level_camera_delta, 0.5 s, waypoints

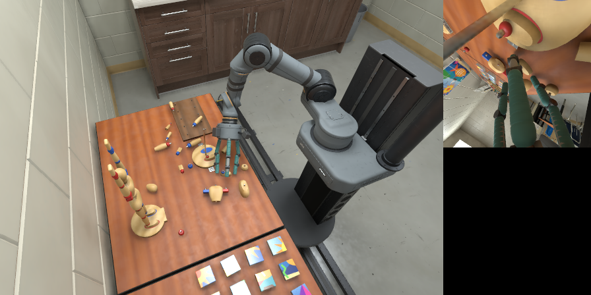R 23 888 553, -6 66 -75, -2 75 66, 73. Base. Camera 920, 0 79 61, 100 0 0

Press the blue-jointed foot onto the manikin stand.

R500444525513512476500
